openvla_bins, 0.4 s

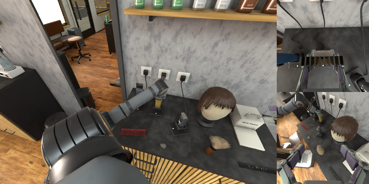R 480 81 438, -55 14 83, 78 -27 56, 106. L 146 29 808, 16 24 96, 96 19 -21, 43. Camera 710, 0 -74 -68

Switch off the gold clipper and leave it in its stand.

128 128 128 128 128 128 254 128 134 134 128 129 127 81
